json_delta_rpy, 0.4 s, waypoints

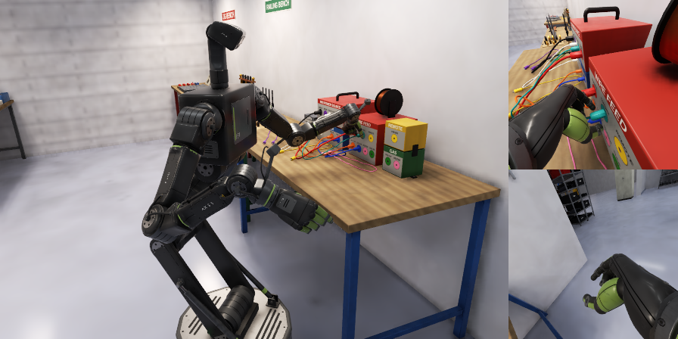R 459 -356 1021, 42 67 -61, 84 -55 -1, 19, tips 14 23 124, 15 71 125, 6 44 74, -10 40 66, -22 39 59. L 428 739 941, 42 38 -83, 66 -75 -1, 18, tips 14 -25 124, 15 -73 125, 7 -44 65, -10 -42 58, -22 -41 54. Base. Camera 624 -1182 1457, -36 87 -34, 93 36 -5

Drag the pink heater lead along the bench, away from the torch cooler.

{"right": {"position": {"x": -0.2, "y": -0.1, "z": 0.1}, "rotation": {"roll": 0.0, "pitch": -0.1, "yaw": 0.0}, "thumb": {"thumb_x": 0.2, "thumb_y": 0.1, "thumb_z": 0.0}, "index": {"index_x": -0.3, "index_y": 0.2, "index_z": -0.1}, "middle": {"middle_x": 0.3, "middle_y": -0.1, "middle_z": 0.1}, "ring": {"ring_x": 0.0, "ring_y": -0.1, "ring_z": 0.0}, "little": {"little_x": 0.2, "little_y": 0.0, "little_z": -0.1}}, "left": {"position": {"x": -9.6, "y": -8.8, "z": 11.0}, "grip": 0.20, "thumb": {"thumb_x": 0.8, "thumb_y": 2.1, "thumb_z": 0.4}, "index": {"index_x": -0.2, "index_y": 1.9, "index_z": 0.5}, "middle": {"middle_x": -0.2, "middle_y": 0.1, "middle_z": 8.3}, "ring": {"ring_x": 0.1, "ring_y": 0.9, "ring_z": 5.1}, "little": {"little_x": 0.4, "little_y": 0.7, "little_z": 4.4}}, "base": {"forward": -0.2, "left": -0.1, "turn_left": 0.0}}
